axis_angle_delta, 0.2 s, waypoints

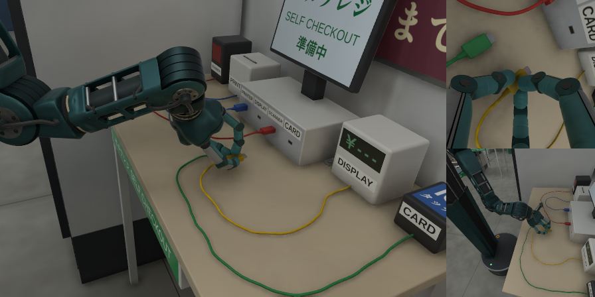R 500 -201 43, 65 -13 -74, 19 -92 33, 9, tips 0 -17 151, 4 3 146, -15 9 152. Base. Camera 97 -677 426, 53 67 -51, 80 -60 5

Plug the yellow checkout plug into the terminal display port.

position: 2.0 2.4 1.9; rotation: -0.16 -0.99 -0.01 4.1; gripper: 0.0; thumb: 0.0 1.7 -0.9; index: -1.1 -0.6 -0.8; middle: 2.2 -1.4 -1.5
base: 0.0 0.0 0.0
